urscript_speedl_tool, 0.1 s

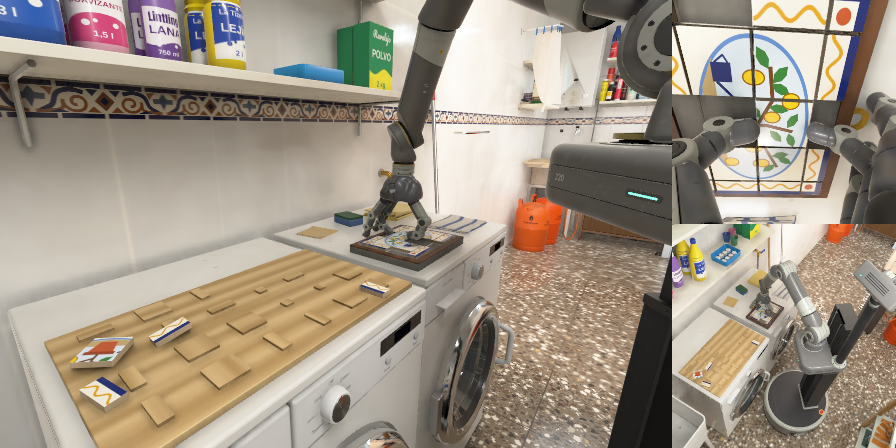R 178 291 928, -1 100 2, -75 -2 66, 46, tips 0 -36 159, 30 95 176, 0 33 161, -30 103 173. Base. Camera 324, 0 27 96, 100 1 0

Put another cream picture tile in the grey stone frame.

speedl(in_tool([0.000, 0.000, 0.000, 0.00, 0.00, 0.00]), a=5)
rq_move(202)
set_thumb([0.000, -0.030, 0.010])
set_index([0.000, 0.000, 0.000])
set_middle([0.000, 0.060, 0.020])
set_ring([0.000, -0.020, 0.010])
set_base([0.000, 0.000, 0.00])
